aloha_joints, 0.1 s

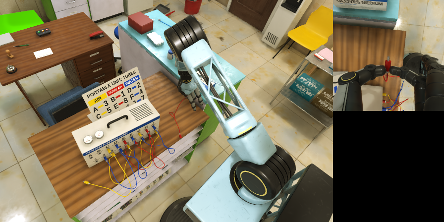R joints 5 61 -30 101 32 26 134, 623 -360 232, -9 -20 -98, -100 7 7, 7, tips 0 -18 157, 30 96 176, 0 12 160, -30 95 176. Torso joints 901. Base. Camera 147 449 1303, 36 -47 -80, -70 -71 9
[0.085, 1.062, -0.526, 1.760, 0.554, 0.452, 2.331, 0.04, 0.000, -0.018, 0.157, 0.030, 0.096, 0.176, 0.000, 0.012, 0.160, -0.030, 0.095, 0.176, 0.901, 0.000, 0.000, 0.000]

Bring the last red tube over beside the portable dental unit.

[0.070, 0.979, -0.537, 1.772, 0.495, 0.490, 2.244, 0.00, 0.000, -0.012, 0.154, 0.030, 0.094, 0.177, 0.000, 0.003, 0.156, -0.030, 0.096, 0.176, 0.901, 0.000, 0.000, 0.000]
